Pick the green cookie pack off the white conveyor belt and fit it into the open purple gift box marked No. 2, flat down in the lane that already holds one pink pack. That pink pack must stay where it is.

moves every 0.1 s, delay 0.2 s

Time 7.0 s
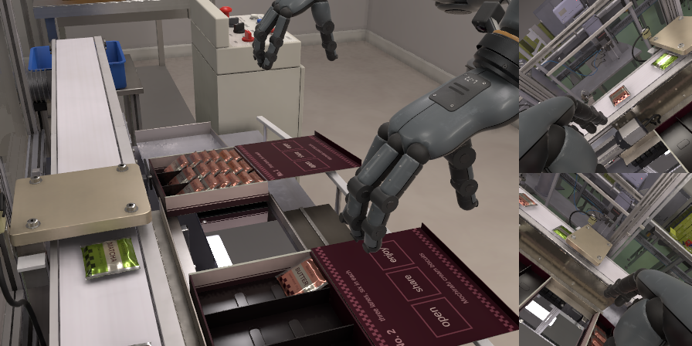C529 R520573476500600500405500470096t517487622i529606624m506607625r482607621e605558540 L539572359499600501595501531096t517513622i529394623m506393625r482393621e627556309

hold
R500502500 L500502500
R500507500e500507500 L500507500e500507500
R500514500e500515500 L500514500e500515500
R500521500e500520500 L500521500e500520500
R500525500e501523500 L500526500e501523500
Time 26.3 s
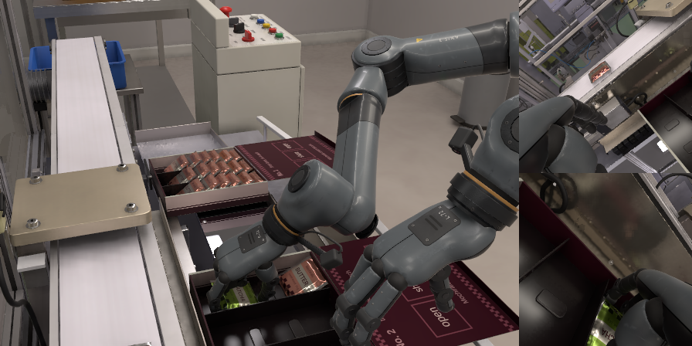C529 R496648414494598520403499476037t516511624i527585624m506544566r487542559e559583493 L539604359499600501595501531096t517513622i529394623m506393625r482393621e627589309

R501469501t501490500i501508500m500500506r500499505
R504462501t500491500m500500506r500499505
R509456502t500495500m500500504r500499504e499477509
R515453504m500500503r500499503
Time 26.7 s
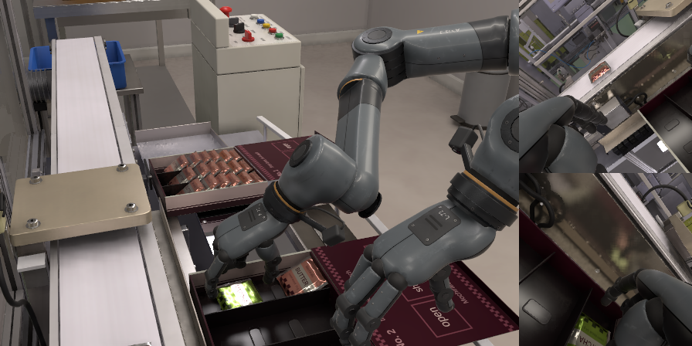C529 R497635415494598520403498476051t517501624i528593624m506544572r487541564e558578496 L539604359499600501595501531096t517513622i529394623m506393625r482393621e627589309

R520454507
R524459508r500500501
R524468508
R521477507
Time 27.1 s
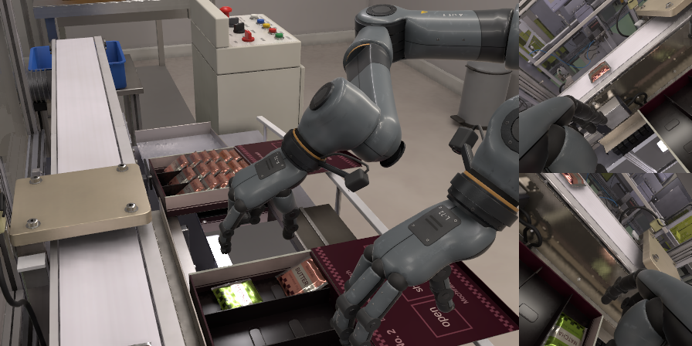C529 R505616417493598519403498476054t517498624i528594624m506544575r487540566e559569502 L539604359499600501595501531096t517513622i529394623m506393625r482393621e627589309

R514486504
R508492502
R504497501
hold
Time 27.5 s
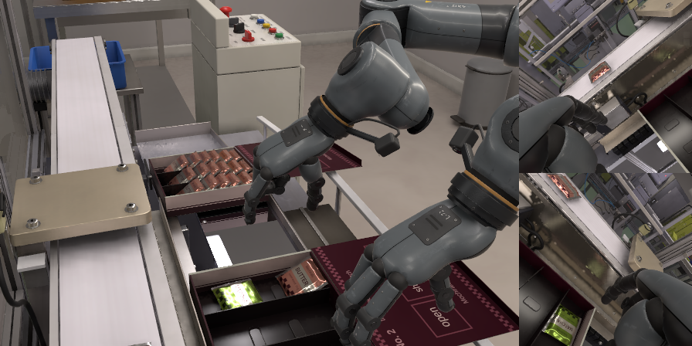C529 R511609419493598519403498476054t517499624i528594624m506544575r487540567e561566505 L539604359499600501595501531096t517513622i529394623m506393625r482393621e627589309

hold
hold
hold
hold
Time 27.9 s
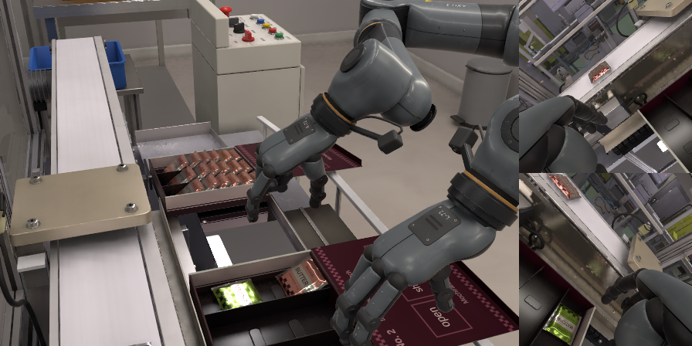C529 R512609419494598520403499476054t517499624i528594624m506544575r487540567e561566505 L539604359499600501595501531096t517513622i529394623m506393625r482393621e627589309

hold
hold
hold
hold
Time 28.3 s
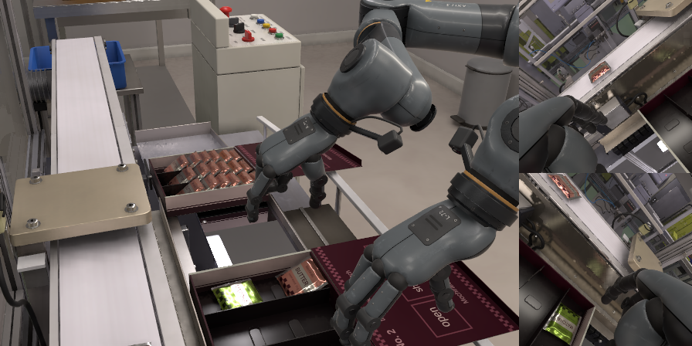C529 R512609419494598520403499476054t517499624i528594624m506544575r487540567e561566505 L539604359499600501595501531096t517513622i529394623m506393625r482393621e627589309

done
